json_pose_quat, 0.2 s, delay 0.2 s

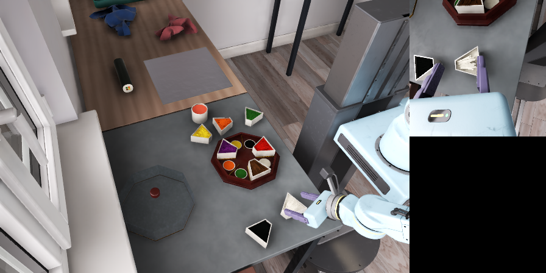R 67 -350 68, -76 -31 -57, -38 93 0, 67. Base. Camera 384 -785 865, -60 24 -76, 37 93 1
{"arm": {"position": [0.067, -0.350, 0.068], "rotation": [0.456, 0.169, -0.869, 0.091], "gripper": 0.067}, "base": [0.000, 0.000, 0.000]}

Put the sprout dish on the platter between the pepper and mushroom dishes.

{"arm": {"position": [0.055, -0.353, 0.053]}}
